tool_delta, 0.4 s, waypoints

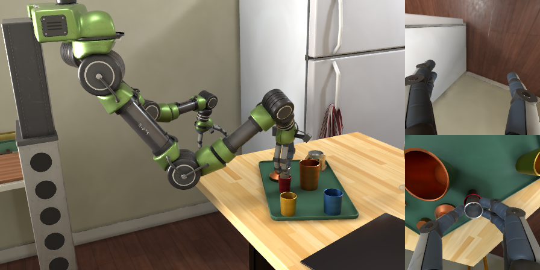R 244 584 1342, -1 100 -2, -54 -2 -84, 25, tips 0 -21 145, 12 21 147, -12 22 147. L 18 758 2092, 35 88 32, -84 45 -30, 126, tips 0 75 145, 12 -74 147, -12 -74 147. Base. Camera 1588, -1 33 95, 100 4 0

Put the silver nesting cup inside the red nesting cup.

R500500516500500500506t500496500i500504500m500504500 L500500500500500500500 B500500500
